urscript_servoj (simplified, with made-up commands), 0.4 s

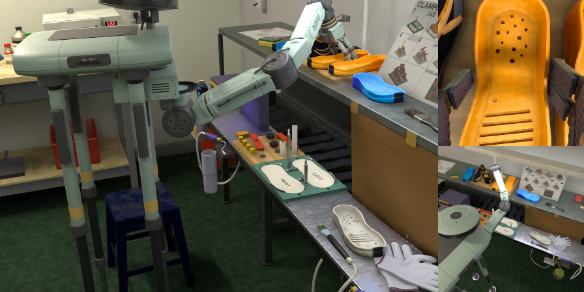R joints 12 111 -69 63 -97 95 34, 867 246 380, 46 15 -88, 31 -95 0, 89. Torso joints 609. Base. Camera 203 -1673 859, 8 92 -38, 99 -11 -5
servoj([0.2123, 1.9457, -1.1997, 1.0952, -1.6885, 1.6542, 0.6020])
rq_move(66)
set_torso([0.609])
set_base([0.000, 0.000, 0.0000])

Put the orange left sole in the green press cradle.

servoj([0.2131, 1.9455, -1.1993, 1.0962, -1.6883, 1.6537, 0.6026])
rq_move(124)
set_base([0.000, 0.000, -0.0001])
